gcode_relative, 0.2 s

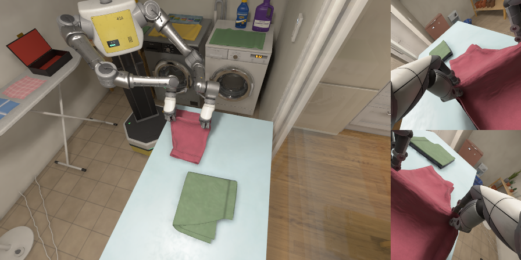R 607 136 93, 2 -1 -100, 81 -59 2, 3, tips 16 34 134, 25 52 135, 3 53 136, -11 51 132. L 735 286 94, 2 -1 -100, -75 67 -2, 3, tips 16 -33 135, 25 -51 135, 9 -53 136, -11 -53 132. Base. Camera 1377 -20 986, -57 22 -80, 41 91 -4

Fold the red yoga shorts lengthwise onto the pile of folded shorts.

T1 G91 G1 X-0.3 Y-0.8 Z14.8 A0.0 B0.0 C0.0 S0.0
T2 G91 G1 X0.2 Y0.0 Z15.1 A0.0 B0.0 C0.0 S0.0
